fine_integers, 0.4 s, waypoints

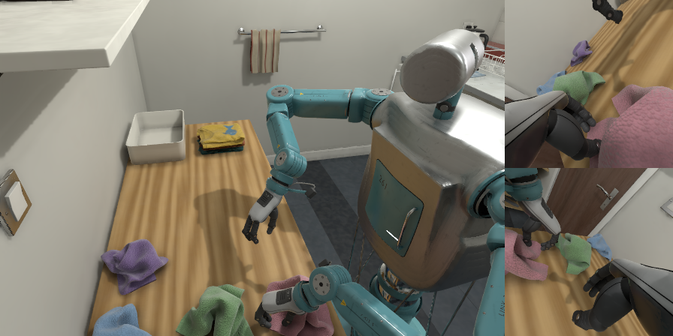R 471 -71 113, 0 0 -100, 91 42 0, 37, tips 15 21 124, 21 73 125, 4 73 126. L 483 132 17, 0 0 -100, -94 34 0, 24, tips 15 -26 125, 21 -65 126, 4 -65 125. Base. Camera 637 539 772, -18 -81 -56, -98 21 0
47148,-7098,11299,16854,26506,6,3685,1521,2076,12427,2075,7272,12542,410,7251,12557,48323,13166,1732,18090,-25636,32,2399,1491,-2618,12453,2088,-6518,12564,428,-6515,12527,0,0,0

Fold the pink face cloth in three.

47243,-7033,11188,16856,26509,0,3702,1524,2065,12425,2075,7281,12540,407,7208,12560,48271,13196,1556,18078,-25618,4,836,1481,-3400,12469,2092,-5556,12591,429,-5710,12531,-43,-43,1
